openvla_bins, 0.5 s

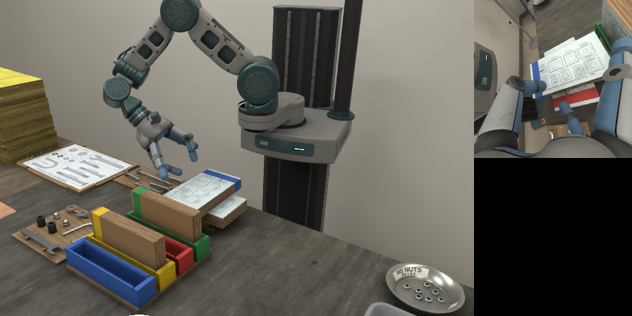R -143 15 1145, 68 72 10, -70 61 38, 41, tips 0 -30 157, 124 0 138, 0 30 157, -124 0 138. Base. Camera 620, 1 -91 -41

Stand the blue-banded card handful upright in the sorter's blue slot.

130 128 167 105 226 105 66 128 128 128 128 128 128 128 128 128 128 128 128 128 128 128
